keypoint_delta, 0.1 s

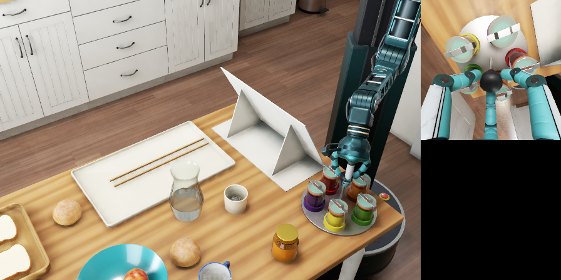R 419 1014 1018, 0 100 0, 31 0 95, 39, tips 0 -28 152, 25 14 152, -24 14 151. Base. Camera 1155, 0 65 76, 100 0 0

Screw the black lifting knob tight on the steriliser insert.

R500500500499500496501500504t500499499i502501499m497502499 B500500500
